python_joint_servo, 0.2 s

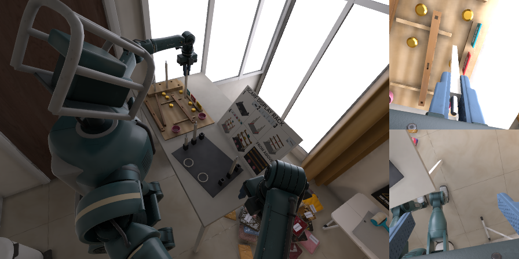R joints 107 66 -83 114 106 -109 50, 379 -300 328, -1 -2 -100, 1 -100 2, 110. L joints 103 70 -101 61 -86 93 -87, 467 579 225, 0 0 -100, 98 21 0, 11. Torso joints 399. Base. Camera 129 -400 869, 27 61 -74, 94 -33 8
right.servo_j([1.872, 1.153, -1.446, 1.988, 1.850, -1.901, 0.877])
right.gripper.move(0.110)
left.servo_j([1.791, 1.214, -1.763, 1.062, -1.509, 1.621, -1.517])
left.gripper.move(0.011)
torso.move(0.399)
base.move(0.000, 0.000, 0.000)

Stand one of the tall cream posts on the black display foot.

left.servo_j([1.824, 1.228, -1.740, 1.230, -1.515, 1.673, -1.336])
left.gripper.move(0.000)
